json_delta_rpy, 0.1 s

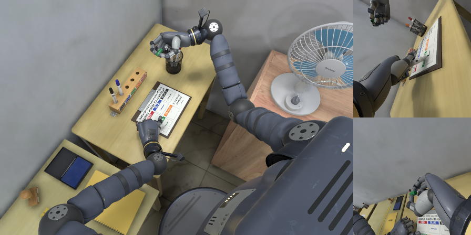R 597 -238 250, -16 96 -22, 99 15 -6, 2, tips 18 34 106, 18 57 109, 7 45 63, -11 43 56, -22 42 51. L 515 -83 14, 59 -2 -81, -56 70 -43, 0, tips 62 -95 83, 23 -43 55, 5 -47 63, -12 -44 55, -29 -45 53. Base. Camera 192 112 869, 28 -34 -90, -72 -70 4

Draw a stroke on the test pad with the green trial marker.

{"right": {"grip": 0.00}, "left": {"position": {"x": -1.3, "y": 4.0, "z": 1.5}}}
